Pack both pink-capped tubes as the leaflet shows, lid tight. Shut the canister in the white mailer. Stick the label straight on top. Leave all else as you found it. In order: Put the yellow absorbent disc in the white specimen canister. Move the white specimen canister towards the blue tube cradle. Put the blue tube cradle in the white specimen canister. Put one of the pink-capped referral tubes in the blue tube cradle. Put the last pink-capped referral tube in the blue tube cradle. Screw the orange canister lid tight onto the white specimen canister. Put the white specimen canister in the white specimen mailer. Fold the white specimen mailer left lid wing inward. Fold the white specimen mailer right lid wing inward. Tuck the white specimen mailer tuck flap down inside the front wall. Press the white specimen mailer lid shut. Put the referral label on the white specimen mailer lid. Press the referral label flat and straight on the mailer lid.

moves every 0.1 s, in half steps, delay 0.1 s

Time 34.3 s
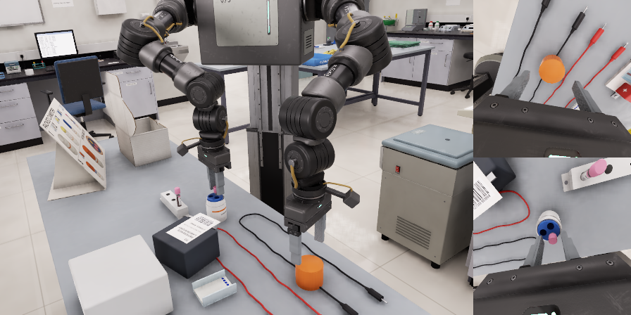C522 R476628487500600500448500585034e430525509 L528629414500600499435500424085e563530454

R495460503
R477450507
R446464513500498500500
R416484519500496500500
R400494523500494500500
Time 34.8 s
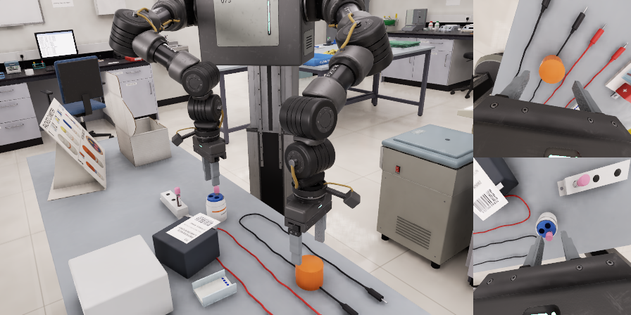C522 R469621489499600500447500585034e420517510 L529629414500600500435500424085e564530454

R400496523
R412496521502496499500
R436496516502496499500e446484527
R458496510
R476498505
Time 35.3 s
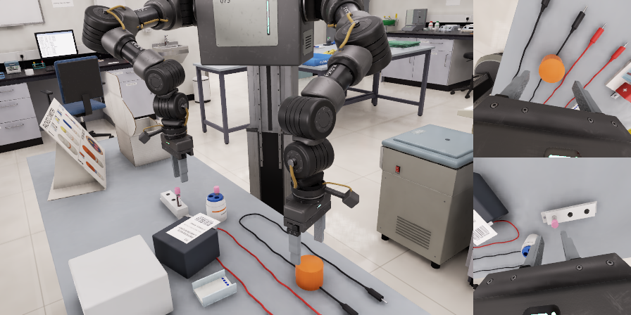C522 R448620494500600500444500583034e404514518 L528629414500600499435500424085e563530454

hold
hold
hold
R499522498
R496544497
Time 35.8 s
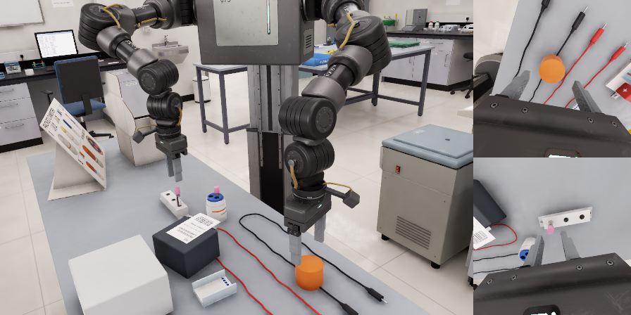C522 R446620494500600500443500582034e403515518 L528629414500600500435500424085e563530454

R496556497
R496552496
R499534498
R500514500
hold
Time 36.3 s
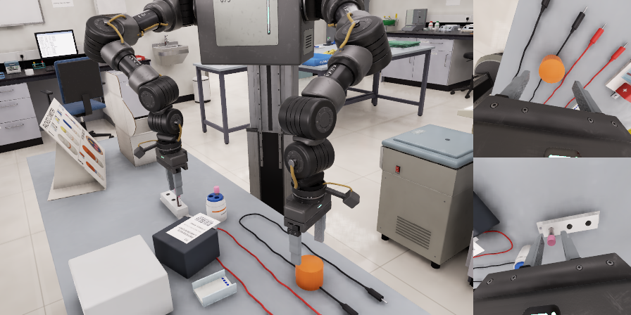C522 R445631493500600500444500583034e405523518 L528629414500600500435500424085e563530454

hold
hold
R500500500500500500478
hold
hold
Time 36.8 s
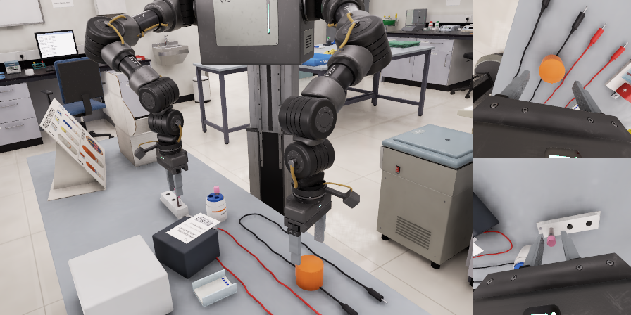C522 R445631493500600500444500583028e405523518 L528629414500600500435500424085e563530454

hold
hold
hold
R498494501
R498472501
R500448500
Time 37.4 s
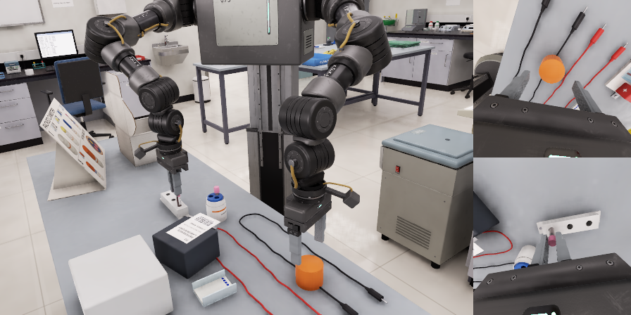C522 R445630493500600500444500583015e404521518 L528629414500600500435500424085e563530454

R503430501e490444498
R511424499e499440494
R537422488500504500500e521444483
R567426478500506500500e545454473
R586428471500508500500e562456467
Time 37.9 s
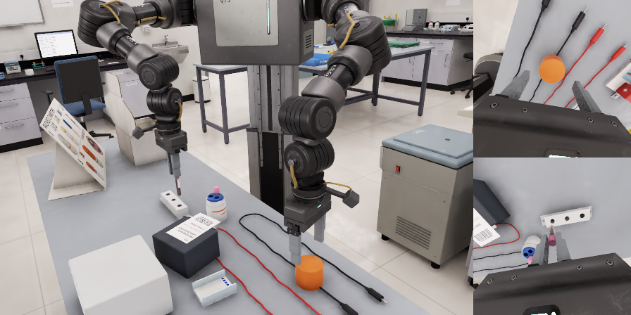C522 R450613492500600500445500583015e407508516 L528629414500600499435500424085e564530454

R589432472500510500500e567458469 L502500499
R583442474500510500500
R573456480500508500500
R549488487
R529514495
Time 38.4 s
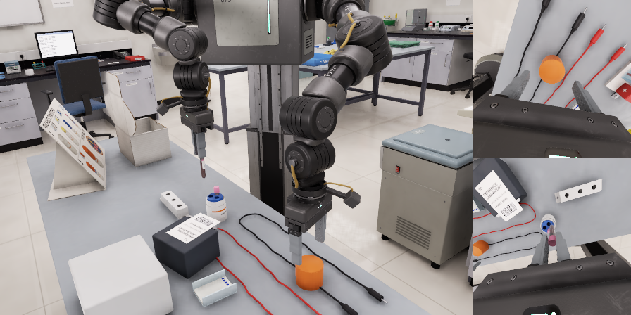C522 R470598485500600500451500587015e422501509 L528629414500600500435500424085e563530454

R513524500
R505518502
hold
hold
R500500500
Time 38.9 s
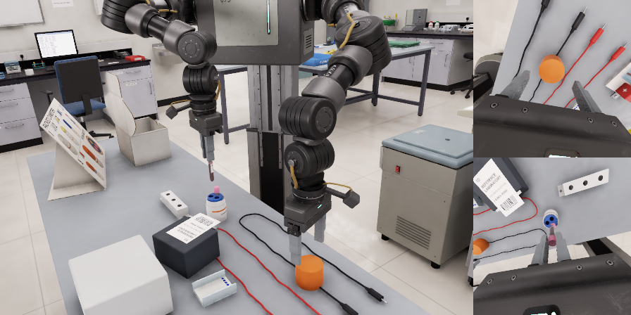C522 R473602485500600500451500587015e424504509 L528629414500600500435500424085e563530454

hold
hold
R494512496
R490528494
R491546495
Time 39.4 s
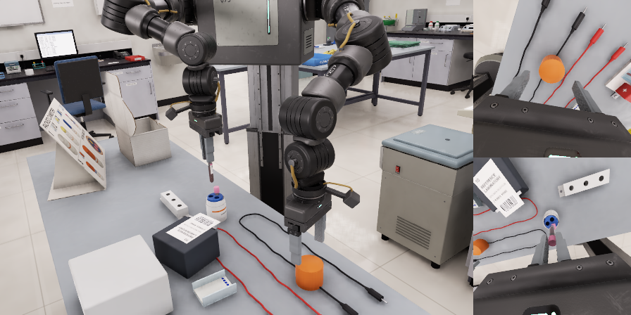C522 R472605485500600500451500587015e424506509 L528629414500600499435500424085e563530454

R496556497
R498550501
R500536500
R500540500
R500556500
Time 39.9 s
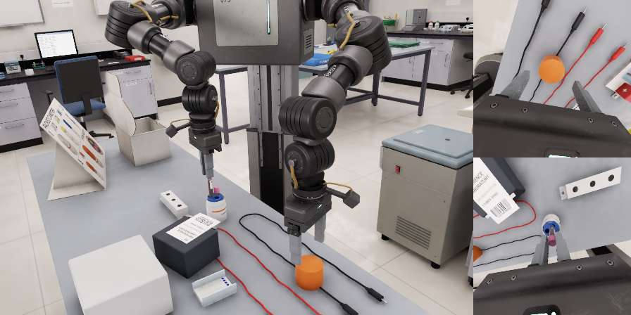C522 R471616484500600500451500587015e425515509 L528629414500600499435500424085e563530454

R498568501e514544502
R500564500
R500542500
hold
hold
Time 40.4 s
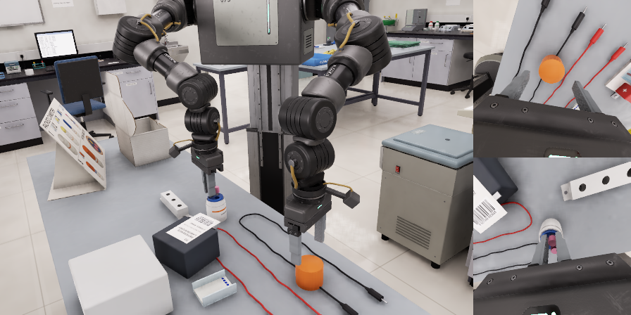C522 R471629484500600500451500587015e428523509 L528629414500600500435500424085e563530454

hold
hold
R500498500500500500540 L502526499
R500498500500500500540 L502552499
R500500500500500500540 L504570500
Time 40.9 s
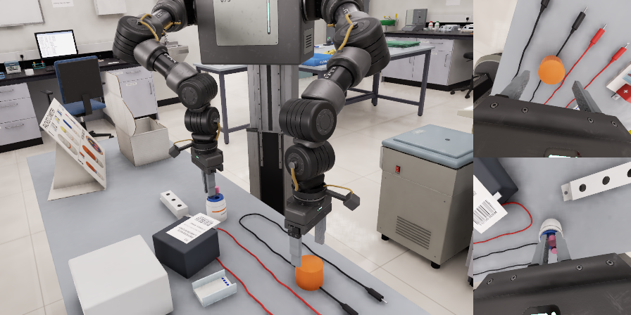C522 R471628484500600500451500587015e428523509 L529634414500600500435500424085e561533456

R500496500500500500540 L502562499
R499474503498504496540 L502540499500500500500
R501454506494508492540 L500514500
R502462517480524478528
R503486528469538464500
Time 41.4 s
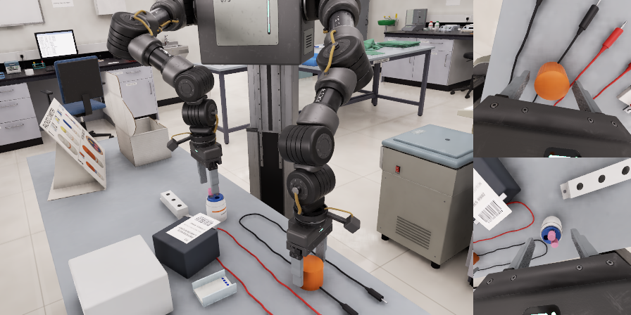C522 R472622485506600494457508590086e420520511 L529643414500600500435500424085e555540458

R502500535465548452500
R502504535467550447500e365574596
R506504530472548443500e377592617
R509504527474544439500e393604636
R513502522477540436500e417612648
